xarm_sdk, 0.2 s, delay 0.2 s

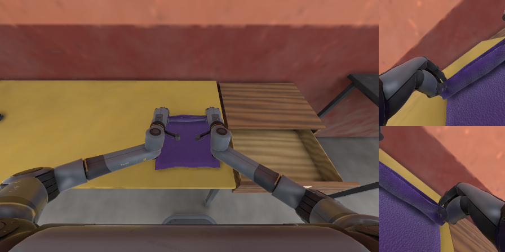R 620 -105 250, 57 -1 -82, 82 3 57, 2, tips 18 43 120, 25 62 125, 6 63 125, -13 57 121. L 614 123 255, 57 1 -82, -82 -1 -57, 3, tips 17 -43 121, 25 -61 125, 6 -62 126, -13 -55 121. Base. Head 0 53. Camera 125 0 822, 61 0 -80, 0 -100 0
right.set_servo_cartesian([619.9, -105.2, 249.7, 145.0, 1.4, 91.1])
right.set_gripper_position(22)
right.move_thumb(17.8, 43.1, 120.5)
right.move_index(24.8, 61.5, 124.5)
right.move_middle(5.6, 62.6, 124.8)
right.move_ring(-13.4, 56.5, 120.9)
left.set_servo_cartesian([614.4, 122.7, 254.9, -145.4, 0.1, -89.0])
left.set_gripper_position(22)
left.move_thumb(17.2, -42.5, 121.5)
left.move_index(24.8, -60.9, 125.0)
left.move_middle(5.6, -62.2, 125.5)
left.move_ring(-13.3, -54.7, 121.0)
base.move(0.0, 0.0, 0.0)
head.move(0.0, 52.7)

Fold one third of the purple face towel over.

right.set_servo_cartesian([606.7, -106.2, 235.1, 143.4, 1.4, 91.0])
right.set_gripper_position(0)
right.move_thumb(20.6, 62.4, 111.3)
right.move_index(23.7, 45.0, 118.0)
right.move_middle(5.6, 53.8, 120.9)
right.move_ring(-13.5, 56.4, 120.9)
left.set_servo_cartesian([601.0, 122.6, 239.9, -143.9, 0.1, -89.0])
left.set_gripper_position(0)
left.move_thumb(20.2, -64.4, 111.3)
left.move_index(23.7, -42.8, 117.9)
left.move_middle(5.6, -51.2, 120.9)
left.move_ring(-13.3, -54.6, 121.0)
